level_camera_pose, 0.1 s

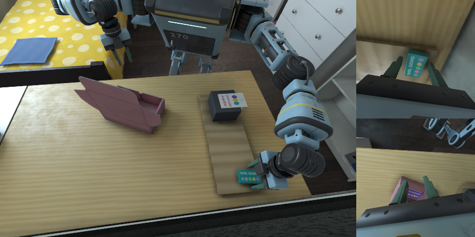R -231 502 605, 13 98 -13, 91 -7 40, 39. L 288 616 128, -18 98 1, -2 0 -100, 66. Base. Camera 653, 2 86 52, 100 -2 0
R442625401513598487591493540039 L572654282482598501498500400066 B500500500

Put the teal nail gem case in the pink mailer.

L572655282
